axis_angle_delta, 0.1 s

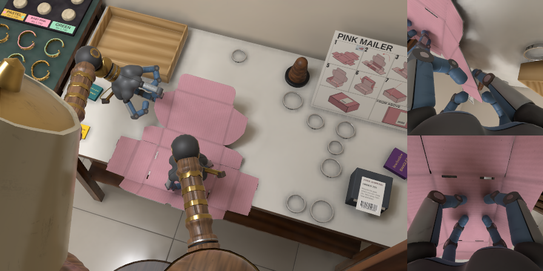R 509 -37 821, 0 0 -100, -72 69 -1, 59, tips 0 -39 178, 40 1 179, 0 40 178, -38 0 178. L 729 147 905, 7 -72 -69, 17 69 -70, 17, tips 0 2 180, 34 0 132, 0 -35 132, -35 0 132. Base. Camera 54 -245 2301, 39 13 -91, 30 -95 -1

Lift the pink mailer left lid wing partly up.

right position: -0.2 0.0 -1.1; rotation: 0.71 0.66 0.22 0.4; gripper: 6.6; thumb: 0.0 -0.2 0.1; index: 0.2 0.0 0.1; middle: -0.1 0.4 0.3; ring: -0.3 -0.1 0.2
left position: -0.9 -0.2 1.5; rotation: -0.09 -0.37 -0.93 9.2; gripper: 0.1; thumb: 0.0 -0.6 -0.3; index: 0.0 0.0 0.1; middle: 0.0 0.0 0.0; ring: 0.0 0.0 0.1
base: 0.0 0.0 0.0
